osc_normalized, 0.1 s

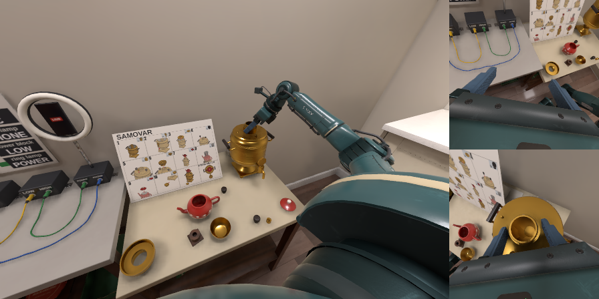R 547 -474 258, 51 27 -82, 46 -89 -1, 69. L 389 353 317, 53 -48 -70, -67 -74 0, 110. Base. Camera 103 -48 569, 68 -44 -58, -55 -84 0

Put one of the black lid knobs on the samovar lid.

[-0.007, -0.001, 0.009, 0.000, 0.000, 0.000, -0.26, 0.000, 0.000, 0.000, 0.000, 0.000, 0.000, -1.00, 0.000, 0.000, 0.000]
